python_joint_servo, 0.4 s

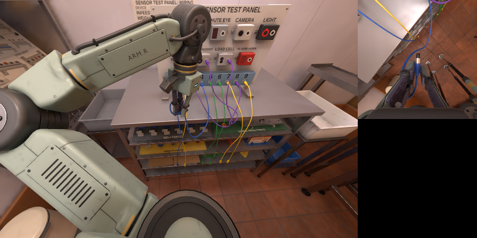R joints -77 115 58 117 -126 -107 -20, 558 63 1030, -1 6 -100, -53 -85 -5, 13. Torso joints 581. Base. Head 10 45. Camera 236 14 1313, 70 12 -71, 17 -99 0
arm.servo_j([-1.337, 1.999, 1.004, 2.047, -2.192, -1.872, -0.354])
arm.gripper.move(0.013)
torso.move(0.581)
base.move(0.000, 0.000, 0.000)
head.move(0.173, 0.785)

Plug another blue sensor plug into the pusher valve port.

arm.servo_j([-1.231, 2.057, 0.965, 1.721, -2.195, -1.879, -0.685])
arm.gripper.move(0.000)
head.move(0.172, 0.784)
